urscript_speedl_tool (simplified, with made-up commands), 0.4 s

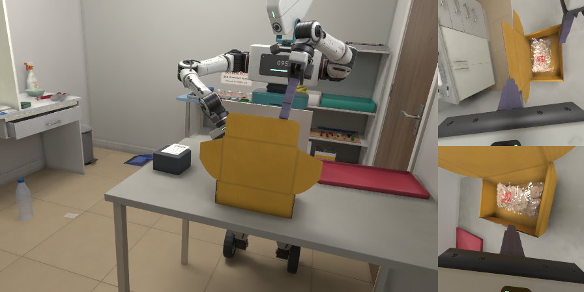R 130 432 1058, 56 78 -28, -75 62 23, 0. L 202 204 882, -23 89 -39, 26 45 86, 0. Base. Camera 531, 2 33 94, 100 -6 0

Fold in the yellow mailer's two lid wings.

right: speedl(in_tool([0.000, 0.001, 0.001, 0.00, 0.00, 0.00]), a=5)
right: rq_move(255)
left: speedl(in_tool([0.003, 0.091, -0.025, -0.24, 0.00, -0.02]), a=5)
left: rq_move(255)
set_base([0.000, 0.000, 0.000])
